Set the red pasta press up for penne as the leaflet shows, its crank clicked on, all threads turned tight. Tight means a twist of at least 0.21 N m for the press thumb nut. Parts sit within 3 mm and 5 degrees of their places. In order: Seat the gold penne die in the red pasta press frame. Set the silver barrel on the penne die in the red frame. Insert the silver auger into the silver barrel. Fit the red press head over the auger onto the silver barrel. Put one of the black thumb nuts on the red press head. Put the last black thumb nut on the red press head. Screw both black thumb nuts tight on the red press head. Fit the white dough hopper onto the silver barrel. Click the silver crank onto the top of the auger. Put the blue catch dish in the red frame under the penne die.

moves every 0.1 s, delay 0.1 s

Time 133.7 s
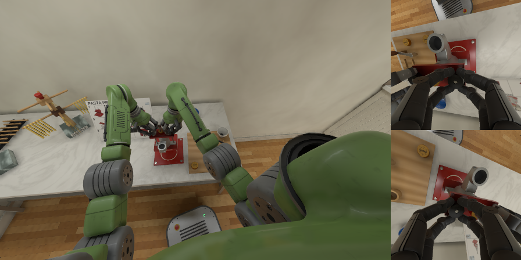C554 R464642359476597498407476471005t519490645i518511646m482511646r482491644e520601297 L439642357524597501404523515002t519508643i518490645m482490645r482511645e438594280

R500499498485557499500t499504498i500492496m500491496r500502500e499501504 L501499499515557501500
R500499498485556500500t499505497i500489494m500489495r500503499e498501505 L501499499515556501500t499498500i500509497m500508496r500490496e500499500
R500499498485556500500t499506497i500487493m500489495r500505499e499500503 L502499499515557500500t499497499i500511496m500510495r500489495e499502501
R500499498485556500500t499508496i500485492m500488495r500507499e500498502 L501499499515557500500t499496499r500488495e499505501
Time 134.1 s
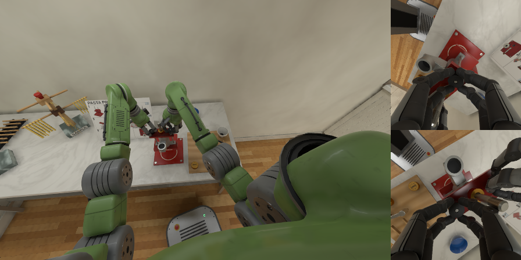C554 R464641359477597499421482559007t519490645i518513647m482510645r482491643e519601297 L439641357523597501453510588002t519508643i518489644m482490645r482511645e438593281

R500499499485557500500 L501500499515557500500r500487494
R500499499485557501500m500489496r500506500e500498502 L501500499515556500500e499502500
R501499498486553501500m500490496e500502502 L501500499513553500500
R501499499491535501500t500509496i500488494m500489496r500509497 L501500499509534500500
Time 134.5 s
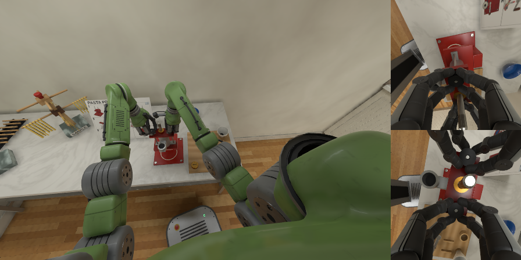C554 R464640359477597498478497597006t518488646i518511646m482509644r482492644e519599297 L439640357523597502521493598002t520508643i518490644m482491645r482511646e439592281

Rt500511496i500487494m500487496r500509496e501498501 L502500499504515499500e499502502
hold
R500498499
R500498499498504501500 L501500499501503499500
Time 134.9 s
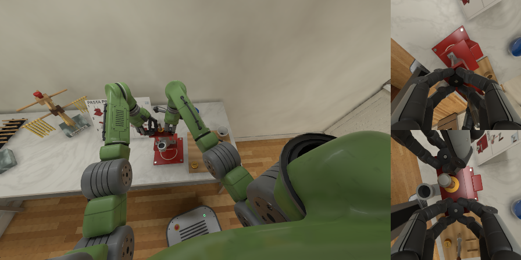C554 R465640359477597498508504600006t519488647i518510646m482509644r482493644e519599298 L439640357523597502550486586002t520507643i518489644m482492644r482512646e439592281

R500498499495520501500 L501500499505519499500
R500498499492534501500 L501500499508533500500e499501503
R500498499493528501500 L501500499506527500500
L501500500503512499500t498496499i500515495m500508496r500486494
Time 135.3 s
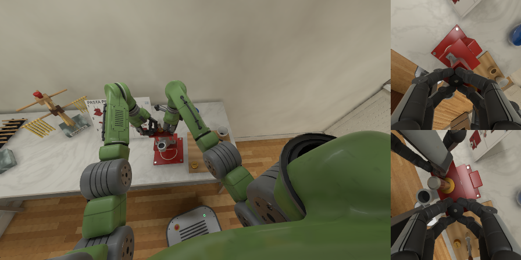C554 R464640359476597498536511593006t519488647i518509646m482508644r482494644e520597297 L439640357523597502572481567000t521505643i518488644m482495643r482510645e438592280

L501499500501503499500
hold
R500498499499505500500 L501499500501504499500
R500498499495521500500e499503503 L501499500505519500500t498497499i500517494m500508496e499503503
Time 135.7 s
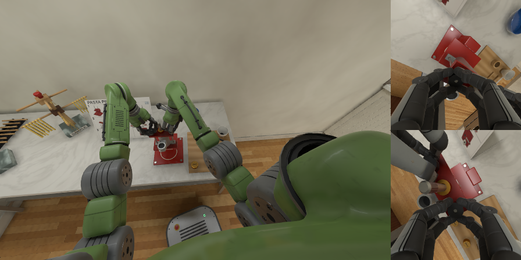C554 R464640359476597498539512591006t519488647i518509646m482508644r482494644e520597297 L439640357523597502575480563000t521503643i518488645m482495643r482509645e438592281

R500498499491535500500 L501499500508533500500
R500498499492529501500 L501499500507528500500t497498500i500515495m500507497r500487495
Rt500511495i500490495m500490496r500507496 Lt497501501i500514496m500505498r500489496
R500497499i500491496r500506496 Lt497504502i500511497m500501500r500492498
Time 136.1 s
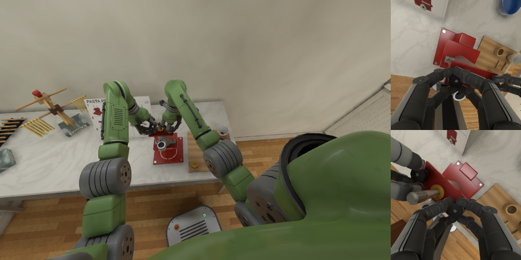C554 R464639359476597498567518572005t519488647i518508645m482508644r482494644e520596297 L439638357524597502591477534000t521500642i518488646m482497643r482510645e438591280

Rr500507496 Lt497506503i500509498m500498501r500494499
Rm500490497 L502500500501505500500t497508503i500506498m500496501r500496499
L502500500505520500500i500505499m500495502r500497499e500501502
L502500500508534500500t497508504m500494502r500497499e499503502
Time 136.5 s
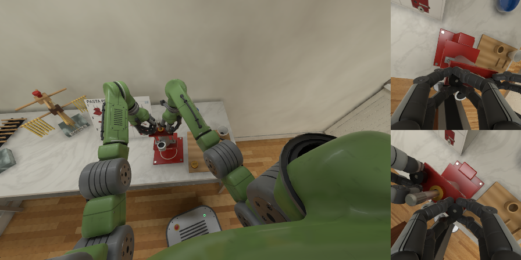C554 R464639359476597498567518572003t520489646i518508645m482508644r482494644e520596297 L439638357524597502592477532000t522500642i518488646m482498643r482510646e438591281

L502500500507528500500t497509504i500504499r500497499
Lm500492503r500497499
Rm500491497r500507497 L502499500501504500500t496512505r500497499
Rt498509497r500506497 Li500504499m500490504
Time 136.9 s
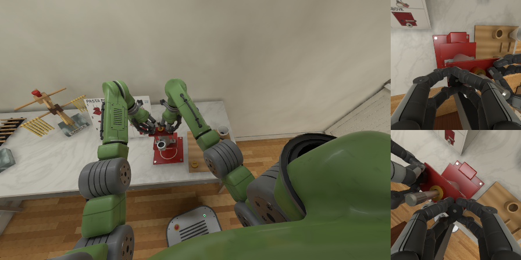C554 R464638359476597498567518572003t520489646i518508645m482508644r482494644e520595297 L439637357524597502597476500000t522497641i518487647m482500642r482512647e438591281

Ri500492497 Lr500497499
Rt499508497m500492497r500505497 Lt497512506
R500496499499502503500t499497500i500504501m500504501r500493501 L502498501501501499500t497517506i500499499m500485504r500502499
R501495499499501504500t499475502i500527504m500527504r500470504 L502497501501500497500t497526507i500490500m500476505r500511500
R501495499499501505500t499460500i500543502m500543502r500455502 L502496501500500496500t497532506i500484499m500470504r500517500
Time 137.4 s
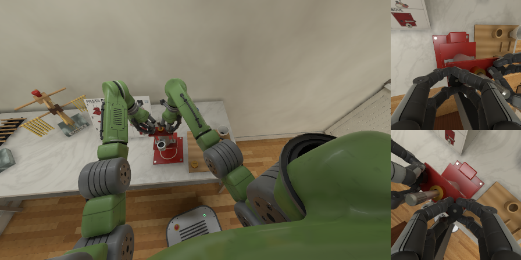C554 R464638359475597498567519572005t520488647i518509645m482509645r482493645e520595297 L438637357525597502597475500000t522498640i518486647m482500642r482514647e438591280

R502495499499500505500t499462499i500545500m500545501r500453500 L502495501500500495500t497535507i500484500m500467505r500516500
R502499499499499505500t500472498i500528498m500529498r500472498 L502495500500500496500t497539507i500490500m500464505r500510500
R503497500501499504500t500491498i500511498m500512498r500489498 L499496500501499496500t498514501
R507490500504499503500t500498500m500502500r500498500 L494489498504499498500t499501500m500495500
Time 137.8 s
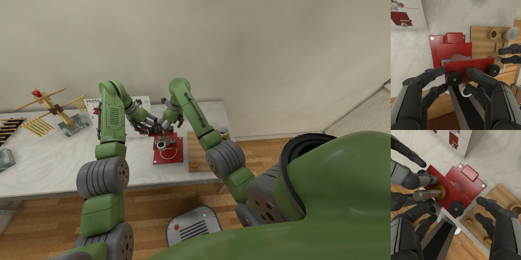C554 R464636359469595497565524572090t519447647i518553647m482553647r482447647e522596296 L439636357531595503595469501048t519534647i518470647m482468647r482529647e436590281

R514481499509500502500t500501500 L486481496509499500500t500495500m500503500r500501500
R528479499514501501500m500499500 L475479492513496501500m500506500
R541485500516503500500e510514489 L466483489513490501500e490519478
R548500506511507499500e511511489 L468492486507477500500t500499500e493526479
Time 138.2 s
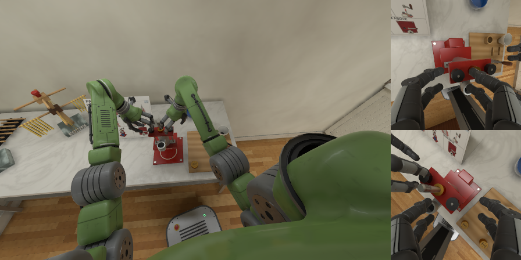C554 R470630360466594508564517575090t519447646i518553646m482553647r482447647e526600291 L434630356531594514595468500046t518532647i518470647m482467647r482530647e435592275

R549515513506512498500 L475501485500465499500
R548526517502515497500 L482507485495457497500
R546528518501516497500 L485508485493454496500
R546528518501516497500 L486508483494452495500
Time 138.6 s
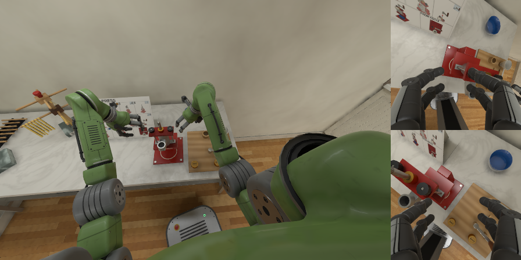C553 R489635366470593522575508566090t519447646i518553646m482553646r482447647e533607286 L422630352523593529586467539045t519531647i518470647m482469647r482530647e433602268

R546528516501517497500 L486508482496452494500
R546527515502517497500 L486507481498452493500
R545527515502516498500 L486507481499452493500
R545527516503516498500 L486508482500452492500
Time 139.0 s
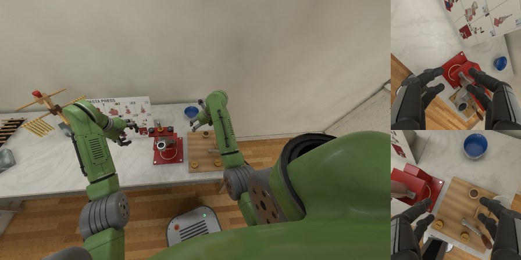C554 R510648374481593530589504545090t519447646i518553646m482553646r482447647e537613283 L415634344507593535531464588045t519531647i518470647m482469647r482530647e436612257

R545528517503516499500 L486508483502452491500
R545528518503516499500 L486508483504453491500
R545528517503516499500 L486508483505454491500
R545528516504516499500 L487507484506458491500
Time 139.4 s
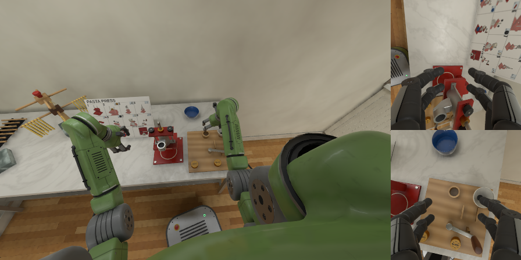C554 R527658380488593535596503526090t519447646i518553646m482553646r482447647e539617283 L409637338495592539473461588045t519531647i518470647m482469647r482530647e438618252

R543526516504516499500 L488506486507463492500
R535521513503513499500 L492504489505472494500
R525515509503509499500 L495503493503481496500
R513508505502505499500 L497501496502491498500
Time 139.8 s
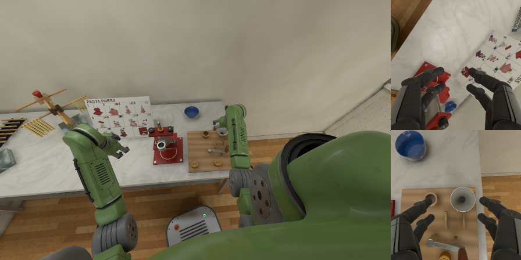C554 R545669388497591541600501504090t519447646i518553646m482553646r482447647e542621286 L404639332484590541427461556045t519531647i518470647m482469647r482530647e440625247

hold
R500499500 L499499499500500500500
hold
hold
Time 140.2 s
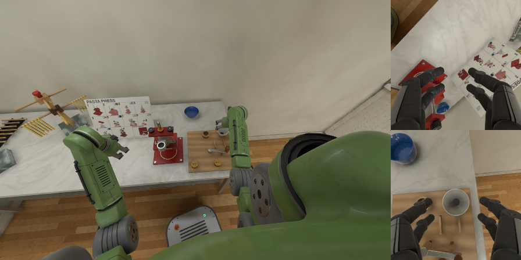C554 R547671389499591542600501501090t519447646i518553646m482553646r482447647e542621286 L403640332483589541424461552045t519531647i518470647m482469647r482530647e440625246

hold
hold
hold
R499499499
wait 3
R500512503
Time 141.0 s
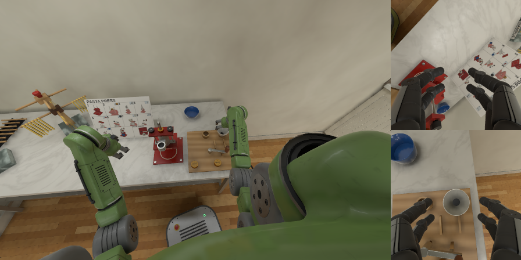C554 R547671389499591542600501502090t519447646i518553646m482553646r482447647e542621286 L403640332483589541424461552045t519531647i518470647m482469647r482530647e440625246

R500526508
R500534509
R500534508501500499500
R500529504
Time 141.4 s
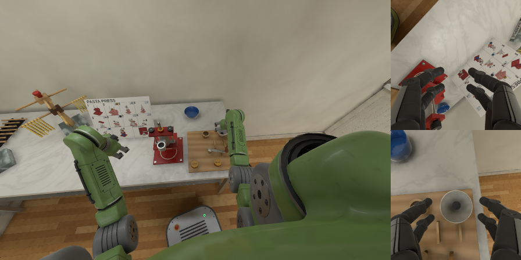C554 R547681392499591542600501501090t519447646i518553646m482553646r482447647e542623288 L403640332483589541424461552045t519531647i518470647m482469647r482530647e440625246

R499521500
R499511498
R500504498
hold
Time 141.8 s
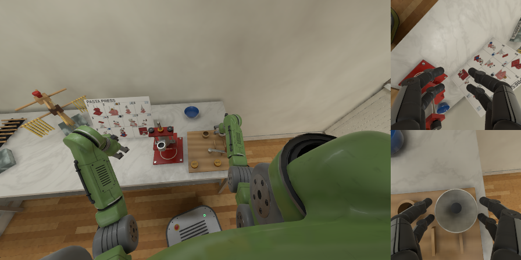C554 R547689393500591542600500502090t519447646i518553646m482553646r482447647e542626289 L403640332483589541424461552045t519531647i518470647m482469647r482530647e440625246

hold
Rt500502500i500496500m500497500r500503500
Rt500505500i500494500m500495500r500505500
Rm500494500
Ri500494500m500494500r500505500
Rt500502500i500494500m500494500r500505500
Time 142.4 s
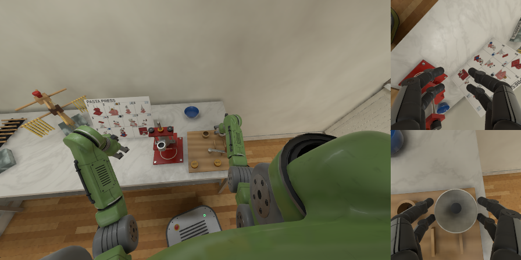C554 R547689392500591542600500502082t519451646i518549646m482549646r482451647e542626289 L403640332483589541424461552045t519531647i518470647m482469647r482530647e440625246

Ri500494500m500495500r500505500
Rt500502500i500495500m500495500r500505500
Rt500503500i500495500m500495500r500505500
Rt500504500i500495500m500495500r500505500
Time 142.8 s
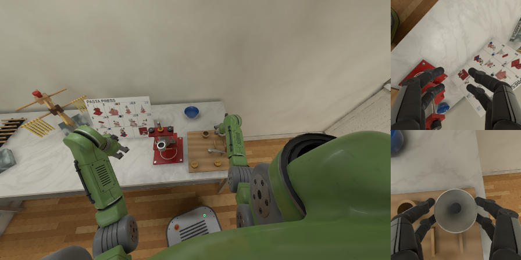C554 R547689393500591542600500502074t519453646i518543646m482543646r482456647e542626289 L403640332483589541424461552045t519531647i518470647m482469647r482530647e440625246

Rt500505500i500495500m500495500r500505500
Rt500501500i500500501m500495500r500505500
Rm500495500r500500499
Rt500504500i500494500m500495500r500505500
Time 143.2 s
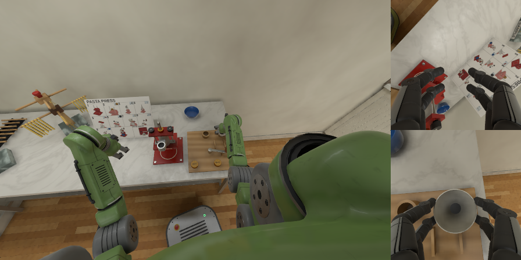C554 R547689393500591542600500502070t519455646i518542647m482538646r482460647e542626289 L403640332483589541424461552045t519531647i518470647m482469647r482530647e440625246

Rt500510499i500484497m500487498r500513498
Rt500516498i500478495m500480496r500522496
Rt500516498i500478496m500479496r500522496
Rm500481496
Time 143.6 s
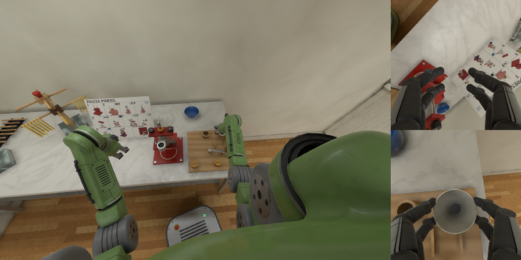C554 R547689392500591542600500502066t519457646i518539646m482536646r482462646e542626289 L403640332483589541424461552045t519531647i518470647m482469647r482530647e440625246

hold
R500497499
R500491499
R500483499
R500478499
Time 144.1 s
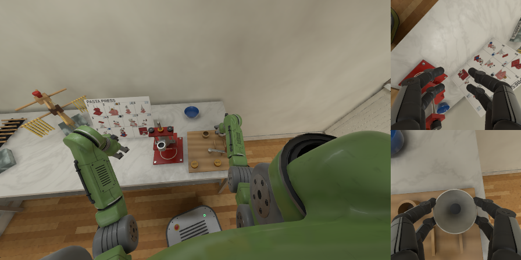C554 R547688392500591542600500502066t519457646i518539646m482536646r482462646e542625289 L403640332483589541424461552045t519531647i518470647m482469647r482530647e440625246

R500476499
R500479499
R500481499
R500489499
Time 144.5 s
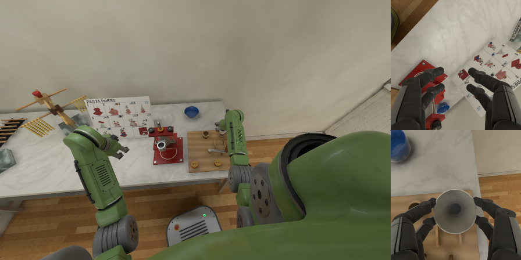C554 R547679393500591542600500501066t519457646i518539646m482536646r482462646e542623289 L403640332483589541424461552045t519531647i518470647m482469647r482530647e440625246

R500495499
R500499499
hold
R498499498500499500500
R490493494500497500500
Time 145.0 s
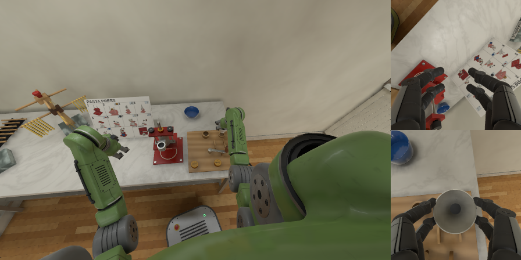C554 R547677393500591542600500502066t519457646i518539646m482536646r482462646e542622289 L403640332483589541424461552045t519531647i518470647m482469647r482530647e440625246

R479486489500495500500
R467479483499493500500
R460475479499491500500
R457473476499489500500 L500500498
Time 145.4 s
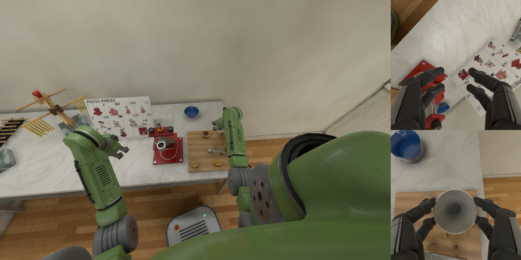C554 R539672389497591542600500508066t519457646i518539646m482536646r482462646e540621285 L403640332483589541424461552045t519531647i518470647m482469647r482530647e440625246

R457473474499489501500
R457473473499489501500
R459474472499490501500
R459474471499490501500e497495487
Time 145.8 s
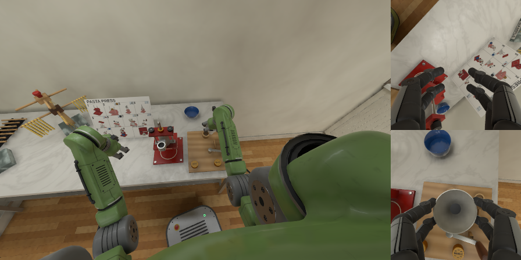C554 R522661379491591540597500522066t519457646i518539646m482536646r482462646e538618279 L403640332483589541424461552045t519531647i518470647m482469647r482530647e441625246

R460474469499489500500e498501489 Le500500501
R461474468500489500500e498501489
R462474467500490501500e499502491 Le500499500
R462474466500490501500e499500492
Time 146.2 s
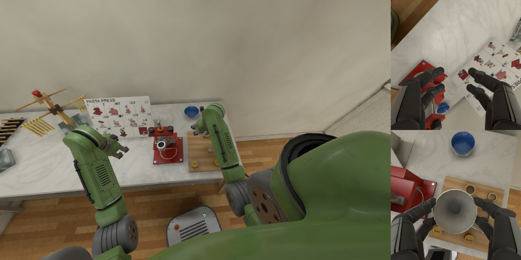C554 R505650367486591539593499536066t519457646i518539646m482536646r482462646e538617273 L403639332483589541424461552045t519531647i518470647m482469647r482530647e441624246

R463475465500490501500
R464475464500490501500
R465476462500490501500
R466476462500490501500
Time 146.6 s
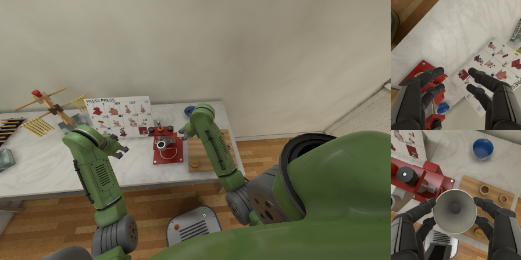C554 R490640353480591537587500548066t519457646i518539646m482536646r482462646e538616269 L403639332483589541424461552045t519531647i518470647m482469647r482530647e441624246

R467477463500491501500
R474482470500492501500
R481487478500494501500
R490493488
